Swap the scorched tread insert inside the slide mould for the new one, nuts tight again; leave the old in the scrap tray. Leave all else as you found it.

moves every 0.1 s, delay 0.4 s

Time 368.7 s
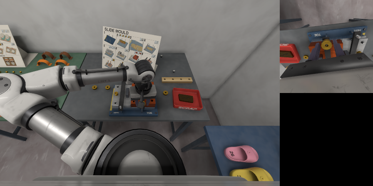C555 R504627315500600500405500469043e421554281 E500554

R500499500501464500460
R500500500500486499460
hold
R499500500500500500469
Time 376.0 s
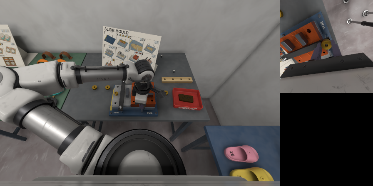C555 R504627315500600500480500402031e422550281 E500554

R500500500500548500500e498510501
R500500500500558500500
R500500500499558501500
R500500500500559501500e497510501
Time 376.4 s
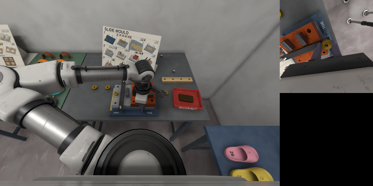C555 R504627315500600500469500405031e422551281 E500554

R500500500500559501500
R500500500499559501500e498508502
R500500500500559501500
R500500500500559501500e499508502
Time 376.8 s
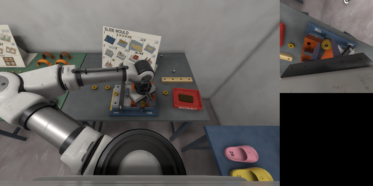C555 R504627315501600500409501459031e421556281 E500554

R500500500500559501500
R500500500500559501500e500507502
R500500500500559501500
R500500500500559501500e500506502
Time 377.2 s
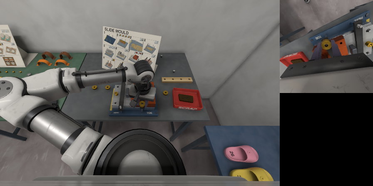C555 R504627315501600500405501532031e420559281 E500554

R500500500500559501500
R500500500500559501500e500504502
R500500500500559501500
R500500499500559501500
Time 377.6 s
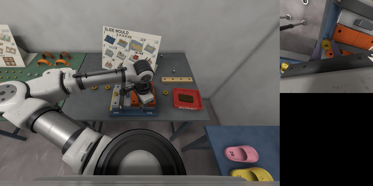C555 R504627315501600499471501596031e420564282 E500554

R500500499500559501500e500507502
R500500499500559501500
R500500499500559501500e501504502
R500500499500559500500
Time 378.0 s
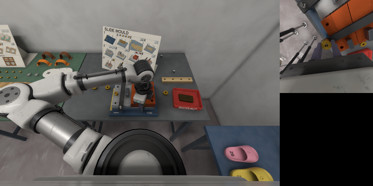C555 R504627315500600499552500585031e419567282 E500554

R500500499500559500500e500505500
R500500499500559501500
R500500499500559501500
R500500499500559501500e500504501
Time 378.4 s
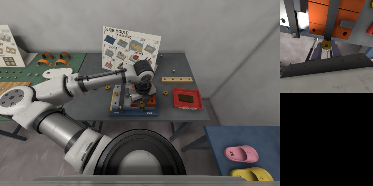C555 R504627315500600500598500517031e419570282 E500554

R500500499500555501512
R500500499500536501500
hold
hold
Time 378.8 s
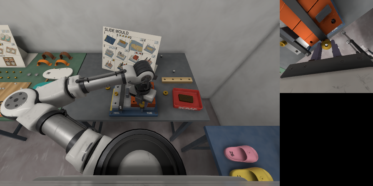C555 R504628315500600500578499438031e419573283 E500554

hold
R500500501500500500500
R500500500500496500500
R500500500500476500500e500497500
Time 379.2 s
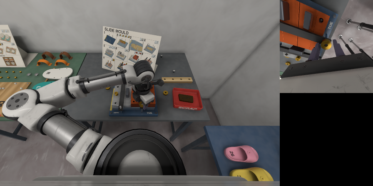C555 R504628315500600500555500416043e419573283 E500554

R500500500500455500500
R500500500500444500500e499492499
R500500500501442500500
R500500500501441500500
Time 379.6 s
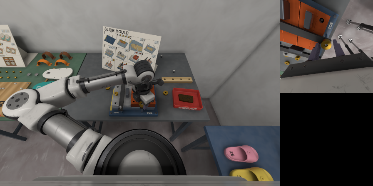C555 R504628315500600500565500424043e420573283 E500554

R500500500500441499500e501494499
R500500500500441499500
R500500500500441500500
R500500500500441500500e501492500
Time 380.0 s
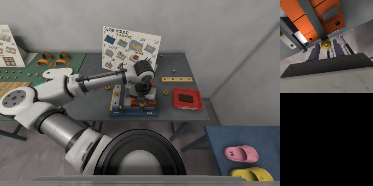C555 R504627315500600500600500496043e420570283 E500554

R500500500500441500500
R499500500500441500500
R500500500500441500500e501492500
R500500500501441500500
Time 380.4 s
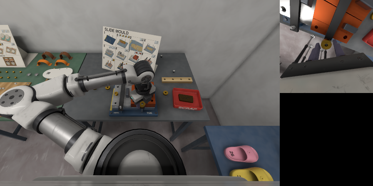C555 R504628315500600500569500572043e420568283 E500554

R500500500501441500500e501490499
R500500500500441500500
R500500500500441500500e501490500
R500500500500442499500
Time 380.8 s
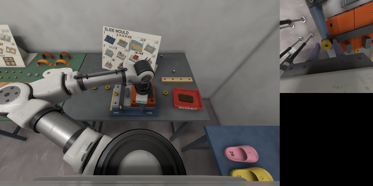C555 R504628315500600500491500600043e420564282 E500554

R500500500500442499500e501491498
R500500500500441500500
R500500500500441500500
R500500500500441500500e501489499
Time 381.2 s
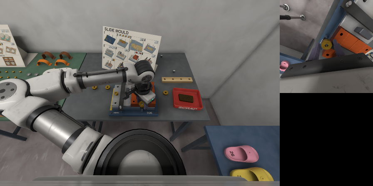C555 R504628315500600500420500560043e420561282 E500554

R500500500500441500500
R500499500501441500500
R500500500501441499500e502490497
R500500500501441499500
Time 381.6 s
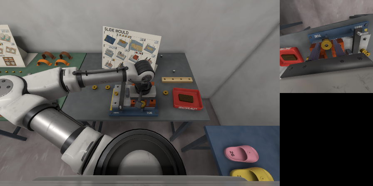C555 R504628315500600500402500479043e421557282 E500554

R500500500500445500460e502488499
R500500500500465500460
R500500500500486500460
hold
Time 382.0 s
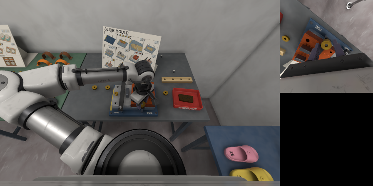C555 R504628315500600500451500413043e422553281 E500554

R500500500500500500461
hold
hold
hold
